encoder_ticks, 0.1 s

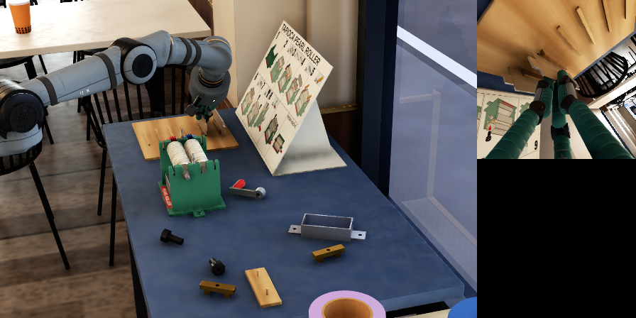R joints -6 -20 77 32 23 70 -103, 681 436 65, -1 64 -77, -100 -1 0, 7. Torso joints 725. Base. Camera 317 -1519 880, 21 88 -43, 97 -24 -4
1977,1822,2920,2416,2313,2840,880,7,725,0,0,2048

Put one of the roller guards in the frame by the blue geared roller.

2013,1788,2860,2460,2302,2856,885,0,725,0,0,2048
